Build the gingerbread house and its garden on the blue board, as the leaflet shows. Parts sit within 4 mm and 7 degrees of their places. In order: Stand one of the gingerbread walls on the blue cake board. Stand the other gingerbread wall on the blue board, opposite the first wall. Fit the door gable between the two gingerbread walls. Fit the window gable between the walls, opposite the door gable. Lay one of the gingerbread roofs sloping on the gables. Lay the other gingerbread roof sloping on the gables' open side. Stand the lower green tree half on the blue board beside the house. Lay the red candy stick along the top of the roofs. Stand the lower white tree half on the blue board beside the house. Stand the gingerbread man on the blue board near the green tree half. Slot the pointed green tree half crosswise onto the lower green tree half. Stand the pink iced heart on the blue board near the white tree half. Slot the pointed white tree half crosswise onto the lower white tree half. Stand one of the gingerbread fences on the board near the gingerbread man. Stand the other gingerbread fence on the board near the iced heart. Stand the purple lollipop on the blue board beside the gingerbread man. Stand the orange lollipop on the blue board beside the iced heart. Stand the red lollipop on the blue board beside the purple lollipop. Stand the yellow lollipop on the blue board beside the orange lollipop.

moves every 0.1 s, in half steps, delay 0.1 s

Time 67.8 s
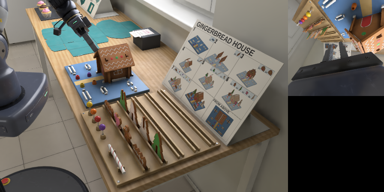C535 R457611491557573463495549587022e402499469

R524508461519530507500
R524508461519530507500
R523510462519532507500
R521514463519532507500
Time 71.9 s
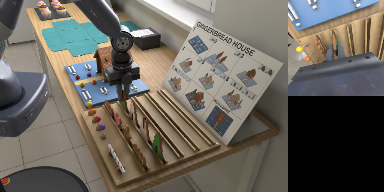C535 R483641454499600500589501545013e441510444

hold
hold
hold
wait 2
R499490498
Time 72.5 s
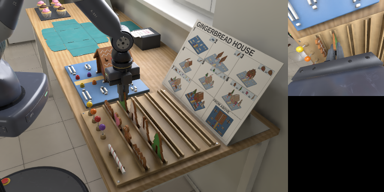C535 R483641454499600500589501545007e441510444

R499476498
R499452498
R498430501
R496418511
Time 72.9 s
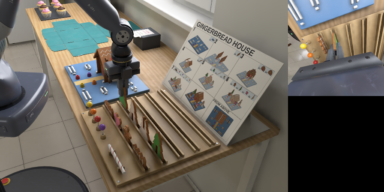C535 R483634454499600500589501545007e437507443

R491420523
R485424547
R482430568
R480436584
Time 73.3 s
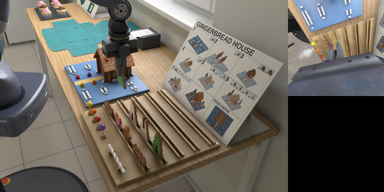C535 R481617462499600500589500545007e425499443

R478442591
R475446593
R475448593
R476452592
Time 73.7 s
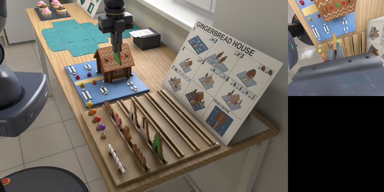C535 R476604482499600500589501545007e417496448

R478456593
R476464592
R476468592
R478478591
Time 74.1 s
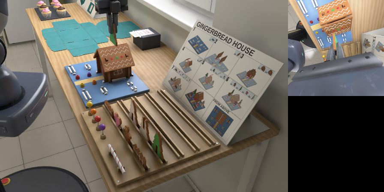C535 R471596502499600499589501545007e414497454

R476486592
R476500592
R478512591
R478528591
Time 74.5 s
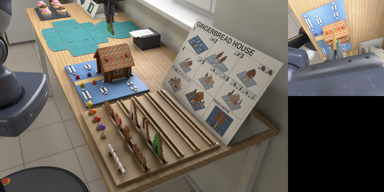C535 R467594523499600499589501545007e415500463

R478544591
R479560582
R481572570
R488578547
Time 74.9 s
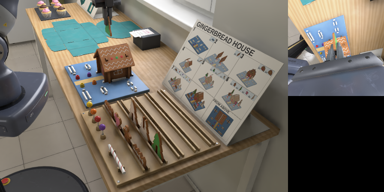C535 R462605542499600499589501545007e418509477

R494580529
R498576513
R497568503
R499554498
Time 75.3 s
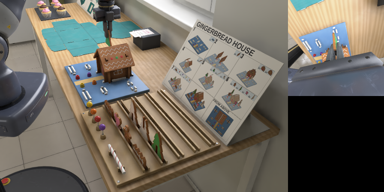C535 R461623548499600499589501545007e421518487

R499538498
R500520497
hold
hold
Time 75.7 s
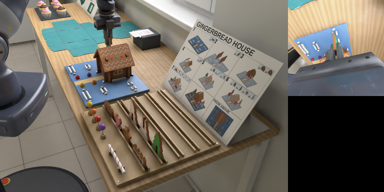C535 R461630548499600500589501545007e423522490

hold
R497512497
R497524497
R499530498
R500528500
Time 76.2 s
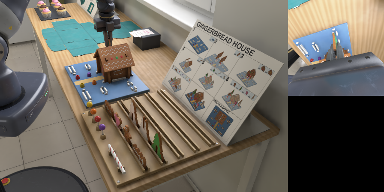C535 R460633548499600500589501545007e424523490

R502524499
R500518497
R499514498
R499512498
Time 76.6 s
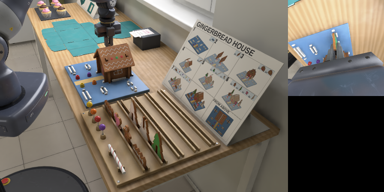C535 R461638548499600500589501545007e425526492

R499510498
R499508498500500500507
R499504498
hold
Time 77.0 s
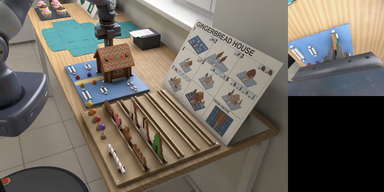C535 R460641548499600500589501545008e426527493

hold
hold
hold
R499484498
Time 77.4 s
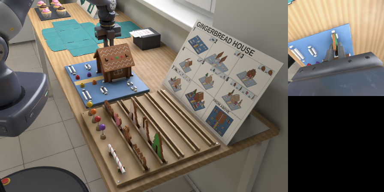C535 R460641548499600500589501545014e426527493

R499468498
R499446498
R499428496
R501424486
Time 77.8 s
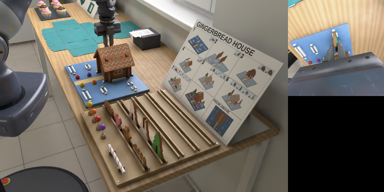C535 R460635548499600500589501545014e424524491

R504432470500500500508
R507442444
R508448421
R511456406
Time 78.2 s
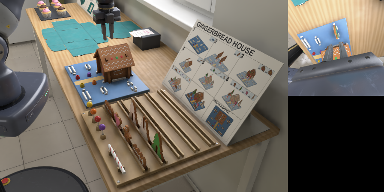C535 R461620541499600500589500545022e421514483

R513466399
R513474396
R513480396
R513486396
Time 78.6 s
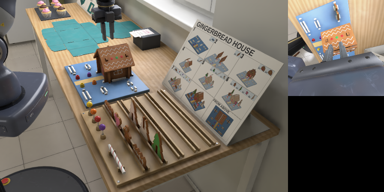C535 R464612520499600500589500545022e418504468

R513490396
R512496397
R512500397
R513504396
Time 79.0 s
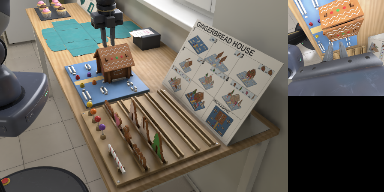C535 R467610498499600500589500545022e416498456

R513508396
R513510396
R512512397
R513516396
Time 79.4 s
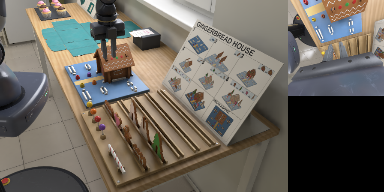C535 R470612475499600501589501545022e415496446

R513518396
R513518396
R513520396
R513524396
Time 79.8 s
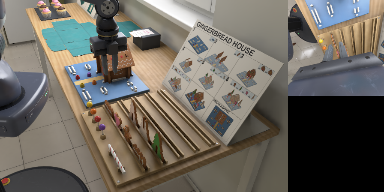C535 R473616453499600501589500545022e417495439

R512526397
R513528399
R513530396
R515534395
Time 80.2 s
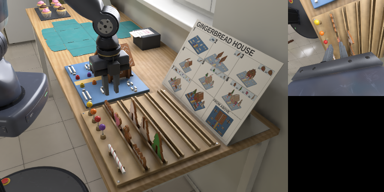C535 R476621431499600501589500545022e422497431

R513536396
R514538398
R514540398
R512548410
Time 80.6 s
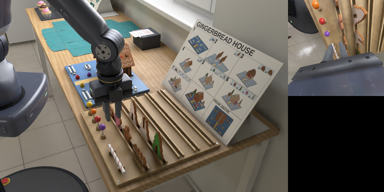C535 R479629408499600501589500545022e431502420

R510554423
R507550444
R505538466
R501520486
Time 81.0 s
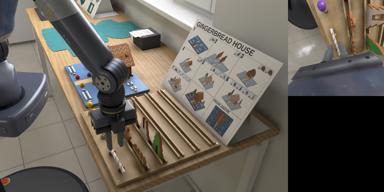C535 R481640391499600501589500545022e439510409

hold
hold
hold
hold
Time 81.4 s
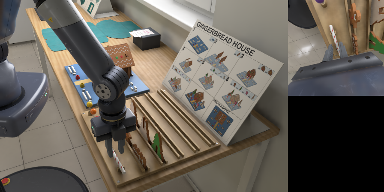C535 R482643389499600500589500545022e440512407

hold
hold
R498500501
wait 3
R500512500
R500526500
R500528500
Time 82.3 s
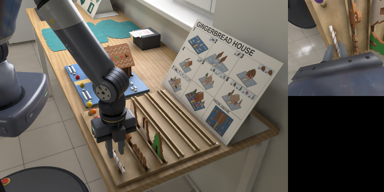C535 R482645390499600500589501545022e441513407

R499522498
R499512498
hold
hold
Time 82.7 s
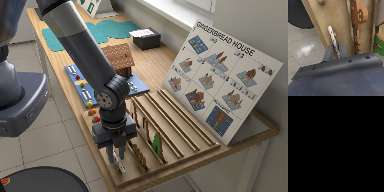C535 R482649389499600500589500545022e444516405

R498498501500500500486
hold
hold
hold
hold
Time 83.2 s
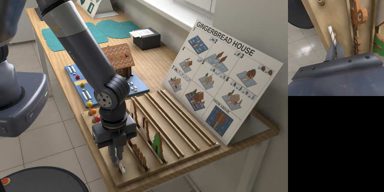C535 R482649390499600500589501545009e444516405

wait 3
R497490500
R497478500
R500462503
R498448510500496500500
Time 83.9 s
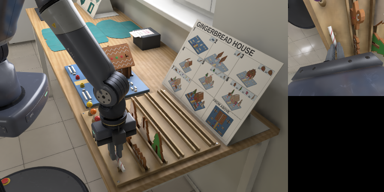C535 R482646390499600500589501545009e443514406

R495442528500486500500
R494444551500474500500
R492446573500470500500
R491448590502468499500
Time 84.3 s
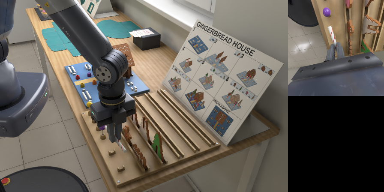C535 R481634398499600500583500556009e436507412

R489450600503466500500
R489452600501466502500
R489454600500468500500
R489458600500468500500
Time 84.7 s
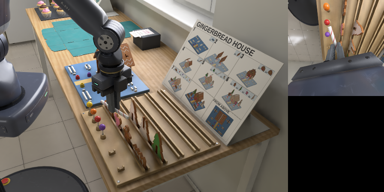C535 R479623419499600500566500575009e427500424

R489460600501466502500
R489464600503466500500
R489468600502468499500
R489472600500468500500
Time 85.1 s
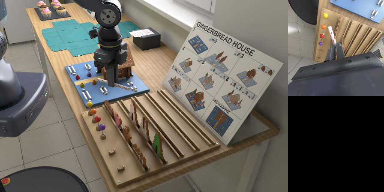C535 R476615441500600500545500589009e418495434

R490476599501466502500
R492482597503466500500
R490488599503468500500
R492492600500468500500
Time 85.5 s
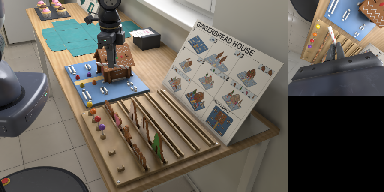C535 R474610463499600500521500598009e415495441

R490496599500466500500
R490500599503466500500
R490504596503468500500
R489506597500468500500
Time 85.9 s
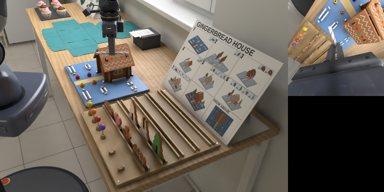C535 R472610485499600500496500600009e416496449

R490506599500468500500
R490508596503468500500
R491510587503466500500
R490510574502468499500
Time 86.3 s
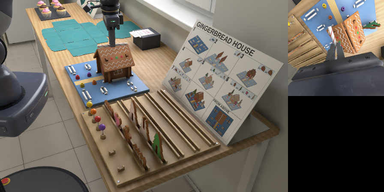C535 R470612506499600500472500596009e419501460

R492510552500474500500
R495508531501480502500
R498504513
R500500503502498499500
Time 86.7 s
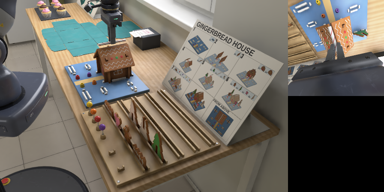C535 R469614516499600500455500589009e421505467

hold
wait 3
R499498496
R500498494
hold
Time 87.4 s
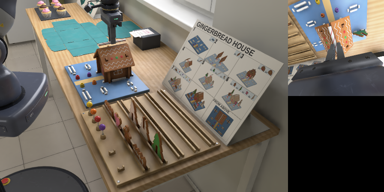C535 R469614517500600500455500589009e421505467

hold
hold
R499506498
R499512498
R499512498498500501500
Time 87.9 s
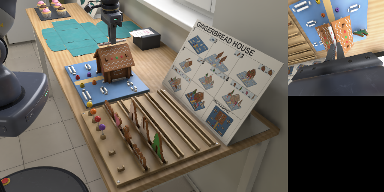C535 R469614516500600500455500589009e421505467

R499510498
R499508498
R499506498502500499513
hold
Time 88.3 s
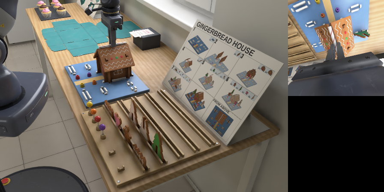C535 R469617516499600499455500589009e422506469

hold
hold
hold
hold
R499484498
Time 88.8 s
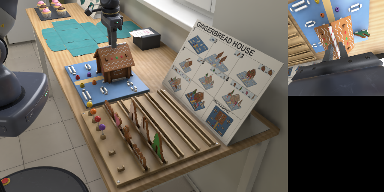C535 R469618516500600500455500589022e422506469

R499466496
R502438487500508500500
R509418474500516500500
R515422450500526500500
